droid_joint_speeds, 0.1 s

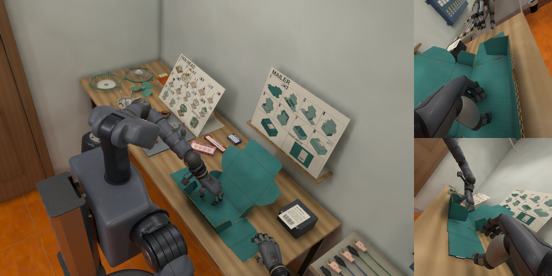R joints 0 51 -6 95 125 -63 -84, 454 -258 59, 21 59 -78, 27 73 63, 47, tips 16 16 125, 21 77 126, 4 78 125, -12 78 122, -28 80 109. L joints 79 40 -108 111 56 -37 27, 457 48 17, 0 1 -100, -51 86 1, 30, tips 14 -22 124, 20 -67 124, 4 -67 124, -13 -71 122, -28 -73 109. Torso joints 673. Base. Camera -190 -647 1211, 49 57 -66, 81 -58 9

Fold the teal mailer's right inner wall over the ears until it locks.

[0.05, -0.08, 0.02, -0.14, 0.09, -0.14, -0.13, 0.51, 0.000, 0.000, 0.000, 0.000, 0.000, 0.000, 0.000, 0.000, 0.000, 0.000, 0.000, 0.000, 0.000, 0.000, 0.000, 0.00, 0.00, 0.00, 0.01, -0.02, -0.01, 0.01, 0.85, 0.000, 0.000, 0.000, 0.000, 0.000, 0.000, 0.000, 0.000, 0.000, 0.000, 0.000, 0.000, 0.000, 0.000, 0.000, 0.001, 0.000, 0.000, 0.00]
